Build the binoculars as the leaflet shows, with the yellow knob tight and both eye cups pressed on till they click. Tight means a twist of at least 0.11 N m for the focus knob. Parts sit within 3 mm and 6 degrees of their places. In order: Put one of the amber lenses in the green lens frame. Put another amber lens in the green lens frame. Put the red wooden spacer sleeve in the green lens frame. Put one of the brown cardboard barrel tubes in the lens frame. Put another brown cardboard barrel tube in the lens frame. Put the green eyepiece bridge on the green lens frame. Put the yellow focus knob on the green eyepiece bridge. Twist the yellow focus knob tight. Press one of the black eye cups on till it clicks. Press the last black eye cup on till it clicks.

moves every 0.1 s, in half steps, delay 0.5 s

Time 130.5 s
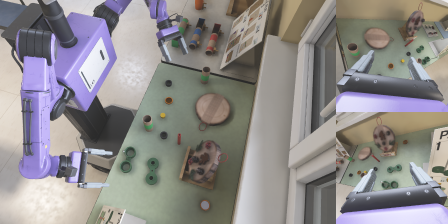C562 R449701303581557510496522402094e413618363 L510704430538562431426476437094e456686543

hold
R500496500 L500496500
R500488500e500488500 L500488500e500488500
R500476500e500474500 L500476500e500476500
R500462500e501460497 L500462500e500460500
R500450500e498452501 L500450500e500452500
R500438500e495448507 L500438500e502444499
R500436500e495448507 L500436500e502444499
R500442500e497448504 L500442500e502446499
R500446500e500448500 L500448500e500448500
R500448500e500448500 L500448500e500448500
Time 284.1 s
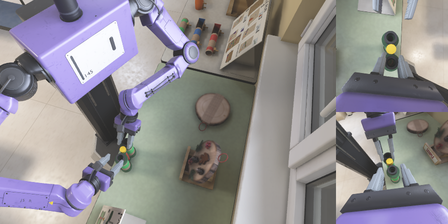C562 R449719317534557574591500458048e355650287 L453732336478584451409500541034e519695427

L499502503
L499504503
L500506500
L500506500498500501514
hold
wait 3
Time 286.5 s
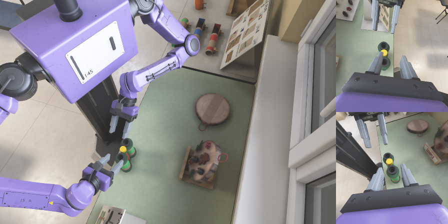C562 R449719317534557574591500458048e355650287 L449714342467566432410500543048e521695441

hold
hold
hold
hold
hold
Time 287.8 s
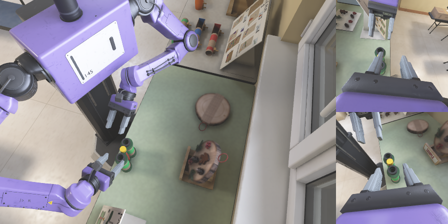C562 R448717317534557574591500458059e354649288 L447710343464558427410500544048e520696446

R492482498
hold
hold
hold
hold
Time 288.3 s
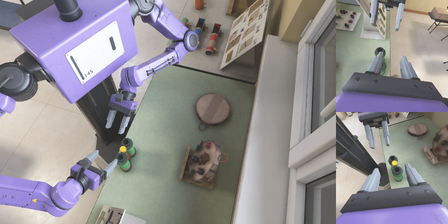C562 R443707316535558574591500458070e348644291 L447710343464558426410500544048e520696446

hold
hold
hold
hold
hold
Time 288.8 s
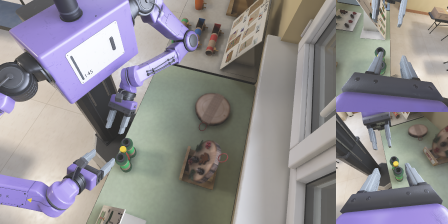C562 R442705315535557574591500458070e347643292 L447710343464558426410500544048e520696446

hold
hold
hold
hold
hold
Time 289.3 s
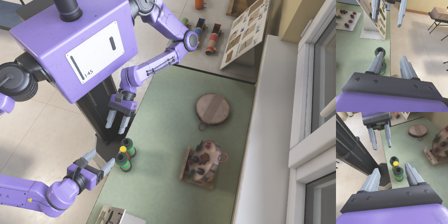C562 R442705315534557574591500458070e347643292 L447710343464558426410500544048e520696446

done
